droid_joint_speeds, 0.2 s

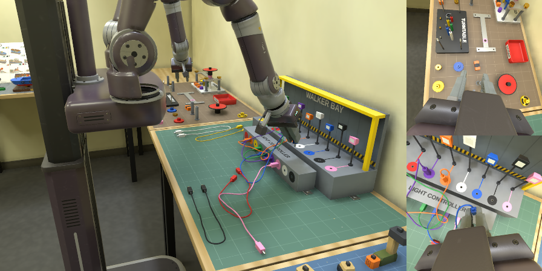R joints 3 16 66 76 -39 -16 3, 523 -175 145, 56 14 -82, 51 -84 20, 12. L joints 43 29 32 103 48 -26 -17, 346 559 186, 16 60 -78, 97 -23 3, 36. Torso joints 784. Base. Camera -2 -980 531, 26 89 -38, 96 -28 -1

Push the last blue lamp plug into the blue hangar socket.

[0.17, 0.78, -0.40, -0.30, -0.44, -0.78, 0.84, 1.00, 0.01, -0.01, -0.03, 0.04, -0.01, 0.00, 0.01, 0.62, -0.007, 0.000, 0.000, 0.00]
